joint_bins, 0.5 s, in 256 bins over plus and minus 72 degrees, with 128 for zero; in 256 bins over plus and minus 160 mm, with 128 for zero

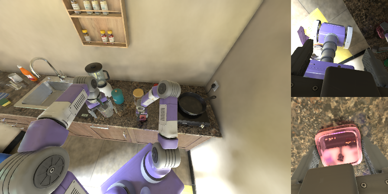R joints 33 38 15 120 105 -31 -89, 397 -302 32, 7 -7 -99, -71 -71 0, 81. L joints -39 32 -4 79 -14 80 39, 428 -38 360, 0 0 -100, 0 -100 0, 94. Torso joints 350. Camera 30 -48 874, 49 -39 -78, -63 -78 0

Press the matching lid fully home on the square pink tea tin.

148 117 138 109 161 114 98 192 128 128 128 128 128 128 128 255 128
